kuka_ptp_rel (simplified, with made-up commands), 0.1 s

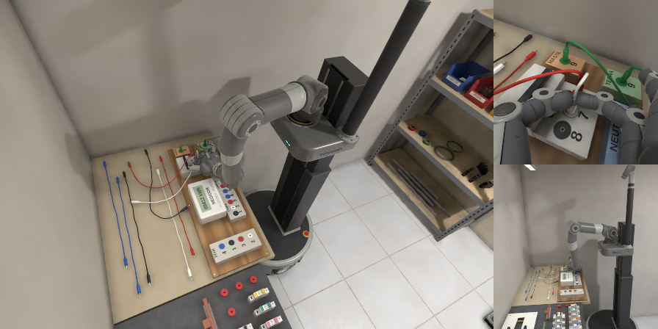R joints -22 71 -9 122 -115 67 -100, 461 -173 934, 28 -87 -42, -93 -35 10, 0, tips 0 -15 157, 30 94 176, 0 9 159, -30 94 176. Torso joints 963. Base. Camera 696 679 1952, -34 -55 -76, -91 40 11

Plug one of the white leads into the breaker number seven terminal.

PTP_REL {A1 -0.14, A2 -0.94, A3 -0.20, A4 0.88, A5 -0.04, A6 -0.11, A7 0.01}
GRIP(0.0)
SET_thumb({thumb_x 0.0, thumb_y -3.7, thumb_z 1.5})
SET_index({index_x 0.0, index_y 6.5, index_z -3.9})
SET_middle({middle_x 0.0, middle_y 5.6, middle_z 3.1})
SET_ring({ring_x 0.0, ring_y 6.7, ring_z -3.0})
